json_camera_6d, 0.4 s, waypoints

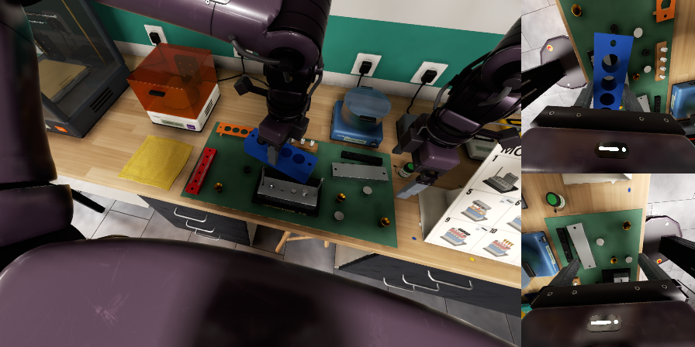R 318 -7 474, 0 51 86, -24 84 -49, 110. L 44 -53 485, 0 51 86, 54 -72 43, 50. Base. Camera 1359, 0 -51 -86
{"right": {"position": [0.318, -0.007, 0.474], "rotation": [0.971, 0.206, -0.123, -0.240, 0.835, -0.495], "gripper": 0.110}, "left": {"position": [0.044, -0.053, 0.485], "rotation": [-0.841, -0.466, 0.273, 0.541, -0.724, 0.428], "gripper": 0.050}, "base": [0.000, 0.000, 0.000]}

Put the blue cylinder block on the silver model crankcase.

{"right": {"position": [0.319, -0.006, 0.474], "rotation": [0.971, 0.206, -0.123, -0.240, 0.836, -0.494], "gripper": 0.110}, "left": {"position": [0.078, -0.029, 0.474], "rotation": [-0.968, -0.212, 0.131, 0.250, -0.835, 0.491], "gripper": 0.040}, "base": [0.000, 0.000, 0.000]}
